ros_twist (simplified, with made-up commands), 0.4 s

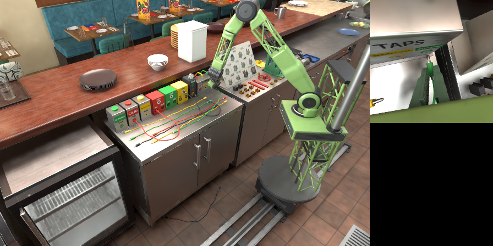R 665 -318 908, -1 -56 -83, -64 -63 43, 12. Base. Camera 757 1445 1913, 6 -79 -61, -100 -7 -1

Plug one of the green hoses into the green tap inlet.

twist: {linear: {x: 0.011, y: -0.009, z: 0.000}, angular: {x: 0.00, y: 0.00, z: 0.00}}
gripper: {position: 0.000}
cmd_vel: {linear: {x: 0.000, y: 0.000}, angular: {z: 0.000}}
